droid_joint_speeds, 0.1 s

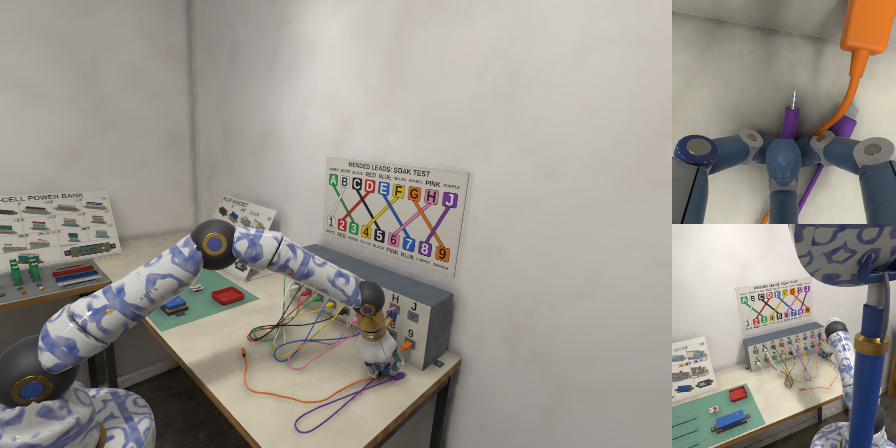R joints 13 51 -25 70 41 49 60, 667 -254 2, 36 3 -93, -32 -93 -16, 10, tips 0 -7 134, 6 7 133, 19 -11 106. Torso joints 426. Base. Camera 30 -677 561, 70 67 -24, 70 -71 6

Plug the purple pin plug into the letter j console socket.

[-0.02, -0.08, -0.03, 0.01, -0.04, 0.06, 0.04, 1.00, 0.000, 0.000, 0.000, 0.000, 0.000, 0.000, 0.000, 0.000, 0.000, 0.000, 0.000, 0.000, 0.00]
